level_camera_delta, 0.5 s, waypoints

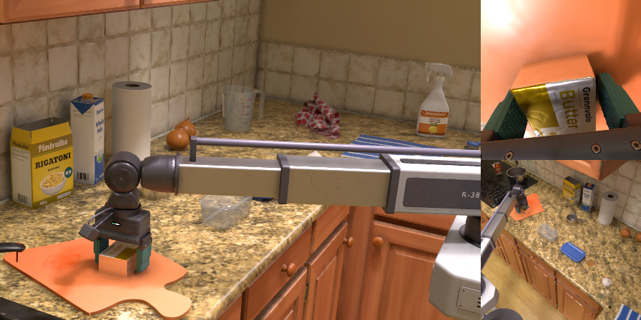R -193 623 1223, 0 100 0, -95 0 32, 80. Base. Camera 649, 2 31 95, 100 -7 0

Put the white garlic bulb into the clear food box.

R500419500500500500500
